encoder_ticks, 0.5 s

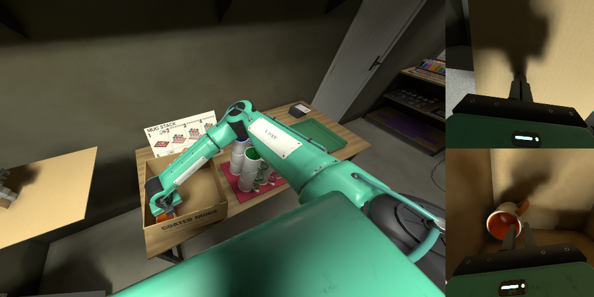R joints 81 1 -118 96 -103 63 90, 426 93 125, 0 1 -100, 18 -98 -1, 17. L joints 89 74 -90 95 90 -90 23, 557 514 358, -1 0 -100, 2 -100 0, 2. Torso joints 814. Base. Head -22 48. Camera 129 -26 803, 62 -25 -74, -37 -93 0
2974,2058,703,3145,871,2760,3077,17,3064,2885,1025,3130,3070,1027,2309,2,814,0,0,2048,1798,2594

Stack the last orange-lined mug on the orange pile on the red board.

2931,2045,680,3094,847,2737,3049,17,3064,2886,1025,3130,3071,1027,2308,0,814,0,0,2048,1798,2594
